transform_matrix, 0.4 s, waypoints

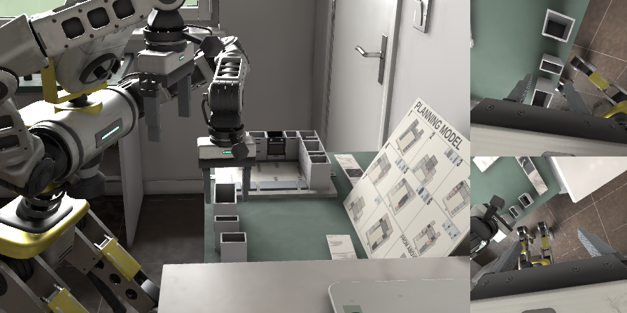R 368 -238 329, 0 0 -100, 0 -100 0, 110. L 404 -64 113, 0 0 -100, -92 -39 0, 64. Base. Camera 738 -1050 648, -28 87 -40, 95 30 0
right matrix: 1.000 0.000 0.000 0.368 0.000 -1.000 0.000 -0.238 0.000 0.000 -1.000 0.329; gripper: 0.110
left matrix: 0.390 -0.921 -0.004 0.404 -0.921 -0.390 0.004 -0.064 -0.005 0.002 -1.000 0.113; gripper: 0.064
base: 0.000 0.000 0.000

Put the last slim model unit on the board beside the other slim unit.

left matrix: 0.319 -0.948 0.004 0.411 -0.948 -0.319 -0.001 -0.084 0.002 -0.004 -1.000 0.098
